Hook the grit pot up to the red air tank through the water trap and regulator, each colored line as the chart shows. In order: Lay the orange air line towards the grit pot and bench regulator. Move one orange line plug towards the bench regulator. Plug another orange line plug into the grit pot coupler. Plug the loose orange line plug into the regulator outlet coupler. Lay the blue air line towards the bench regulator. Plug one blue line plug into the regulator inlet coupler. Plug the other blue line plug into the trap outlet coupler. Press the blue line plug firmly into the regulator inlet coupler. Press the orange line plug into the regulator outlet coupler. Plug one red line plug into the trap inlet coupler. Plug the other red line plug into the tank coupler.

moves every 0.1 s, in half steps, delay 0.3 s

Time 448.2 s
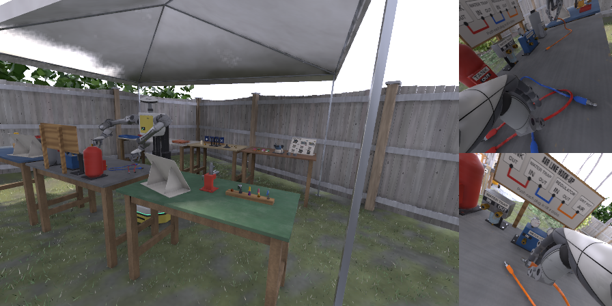C511 R131599781496597477450478416009t516538634i526563635m506563635r489545561e104538889 L253624752494598520593498536024t515469634i526429636m507429635r489457571e341515736

R437442507488534507500t502527489
R432464507491536505500t502527489
R430482506496538500500t502527489
R429494505495538497500t502527489
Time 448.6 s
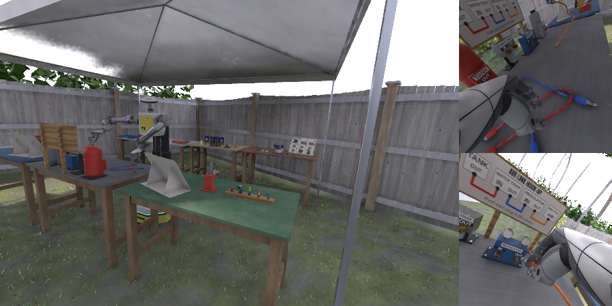C511 R119581783482593467436464432009t516538634i526563635m506563635r489547560e103528893 L253624751494598520593498536024t515469634i526429636m507429635r489457571e341515736

R426498506495538496500t502527489
R427500509497536496500t502527489
R428500507496536498500t502527489
R429502505495538497500t502527489
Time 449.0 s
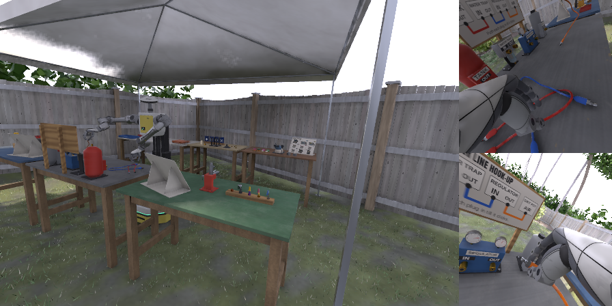C511 R103578784475591469420462454009t516538634i526563635m506563634r489547560e103528893 L253624751494598520593498536024t515469634i526429636m507429635r489457571e341515736

R429506505495538497500t502527489
R430520506497538496500t502527489
R433536505501538498500t502527488
R438558504504536497500t502527489
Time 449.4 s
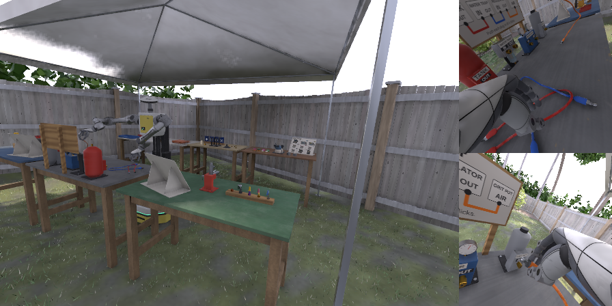C511 R087578785470591473409464479009t516538634i526563635m506563634r489547560e103531890 L253624752494598520593498536024t515469634i526429636m507429635r489457571e341515736

R443580503507534495500t502527489e505542444
R448590502510532494500t502527489e501520438
R452594503510530494500t502527489e501508429
R454594504510530494500t502527489e503508424
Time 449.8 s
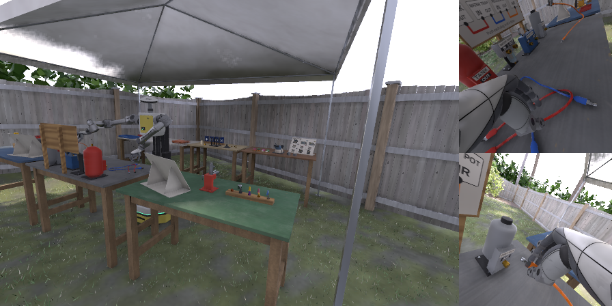C511 R072588786467593482406467504009t516538634i526563635m506563634r489547560e103539883 L253624751494598520593498536024t515469634i526429636m507429635r489457571e341515736

R454594502510528494500t502527489e507510421
R452592499508528493500t502527489e512514410
R452588494506526492500t502527489e518516407
R456568481505520494500t501527489e525514403
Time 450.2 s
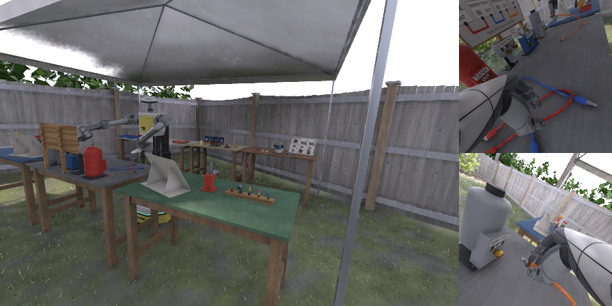C511 R061609787470595496407471523009t516538634i526563635m506563634r489547560e104542870 L253624751494598520593498536024t515469634i526429636m507429635r489457571e341515736

R463546471504514495500t501527489e529512403
R476520471t501527489e524506423
R489504477500502500500t501527489e517500446
R495496487t501527489e511502468
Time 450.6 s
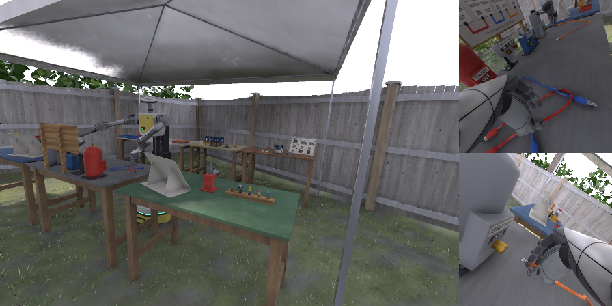C511 R050626785475597505411475538009t516538634i526563635m506563634r489547560e107544852 L253624751494598520593498536024t515469634i526429636m507429635r489457571e341515736

R501496494t501527489i496485494
Rt501527489
R502498501t501527489
Rt501527489
